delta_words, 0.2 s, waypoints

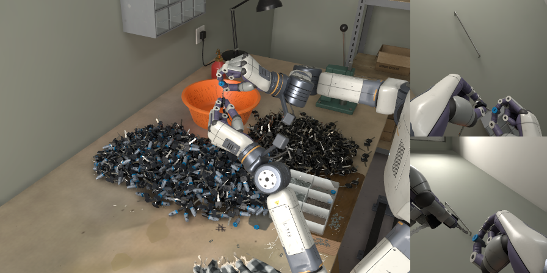R 32 443 966, -96 22 18, -28 -88 -40, 1, tips 18 34 106, 19 56 107, 6 45 63, -10 43 56, -22 42 51. L 46 474 895, -8 -35 93, 96 22 16, 0, tips 15 -38 124, 16 -53 125, 6 -45 63, -10 -43 56, -22 -42 50. Base. Camera 908, 0 54 84, 100 -1 0

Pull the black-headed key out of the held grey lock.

R near 2 tipaway 0 close 1t501515492i503486491m500500500r500499500l500500500 L near 2 tipaway 0t506474488i505526486m500500500r500501500l500500500 B495482504
